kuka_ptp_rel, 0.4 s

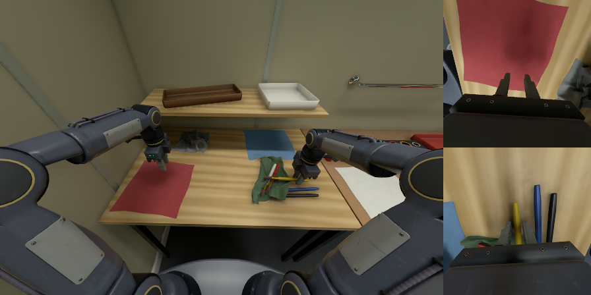R joints 5 17 -6 97 -20 63 -92, 439 -330 17, 0 0 -100, -100 0 0, 24. L joints -2 18 6 89 -22 77 -76, 459 233 91, 0 0 -100, 100 0 0, 30. Torso joints 309. Base. Head 0 42. Camera 56 0 549, 74 0 -67, 0 -100 0

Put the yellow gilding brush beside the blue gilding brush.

R: PTP_REL {A1 0.01, A2 0.15, A3 0.02, A4 -0.26, A5 0.04, A6 0.19, A7 -0.05}
R: GRIP(17.5)
